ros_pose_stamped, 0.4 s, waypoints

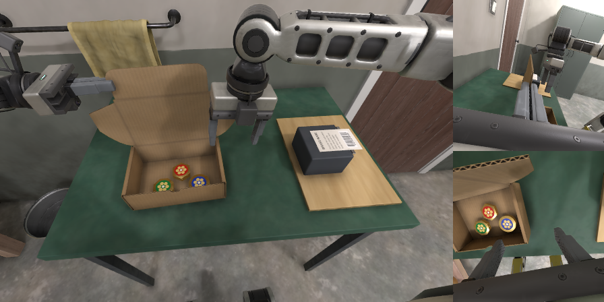R 415 -69 163, 0 13 -99, 2 -99 -13, 83. L 511 174 256, 1 -100 0, -100 -1 2, 1. Base. Head -8 50. Camera 116 -11 482, 64 -9 -77, -14 -99 0
right_pose: {position: {x: 0.4149, y: -0.0692, z: 0.1633}, orientation: {x: -0.998, y: -0.008, z: -0.002, w: 0.064}}
right_gripper: {position: 0.0828}
left_pose: {position: {x: 0.5114, y: 0.1736, z: 0.2562}, orientation: {x: 0.508, y: -0.491, z: 0.498, w: 0.502}}
left_gripper: {position: 0.0014}
base: {forward: 0.0000, left: 0.0000, turn_left: 0.000}
head: {pan: -0.141, tilt: 0.871}

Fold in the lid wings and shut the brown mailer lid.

right_pose: {position: {x: 0.4308, y: -0.0905, z: 0.1947}, orientation: {x: -0.992, y: -0.008, z: 0.001, w: 0.122}}
left_pose: {position: {x: 0.5009, y: 0.1728, z: 0.2491}, orientation: {x: 0.450, y: -0.544, z: 0.551, w: 0.445}}
left_gripper: {position: 0.0000}
